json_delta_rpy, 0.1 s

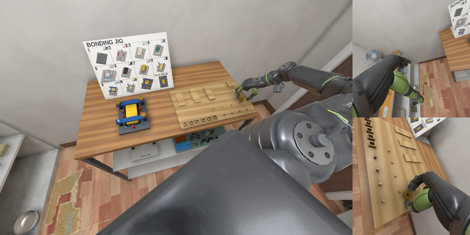R 254 -652 37, -1 0 -100, 91 42 -1, 37, tips 15 21 124, 24 73 125, 6 73 125, -10 40 66, -22 39 60. L 401 369 476, 0 0 -100, -100 0 0, 96, tips 15 12 123, 21 -106 124, 4 -106 125, -13 -107 122, -28 -104 102. Base. Head -37 56. Camera 77 -43 581, 45 -33 -83, -60 -80 0

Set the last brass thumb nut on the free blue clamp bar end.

{"right": {"position": {"x": 0.1, "y": -0.6, "z": -5.0}}}
